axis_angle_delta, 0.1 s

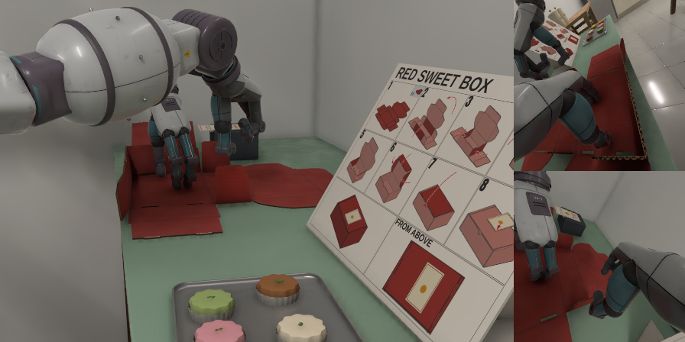R 841 59 101, 11 11 -99, 69 71 15, 26, tips 24 26 133, 25 90 135, 8 54 93. L 723 202 22, 0 0 -100, -29 96 0, 84, tips 22 -5 153, 30 -109 154, 6 -109 154. Base. Camera 616 -917 318, 25 94 -25, 97 -25 0

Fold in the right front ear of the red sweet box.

right position: -3.1 -0.9 0.0; rotation: -0.07 0.17 -0.98 8.8; thumb: 0.1 0.0 0.0; index: 0.0 0.0 0.0; middle: 0.0 0.0 0.0
left position: -0.2 0.2 -1.6; rotation: 0.51 0.86 -0.04 0.8; gripper: 8.3; thumb: 0.0 -0.1 0.0; index: 0.0 0.0 0.0; middle: 0.0 -0.1 0.1
base: 0.0 0.0 0.0
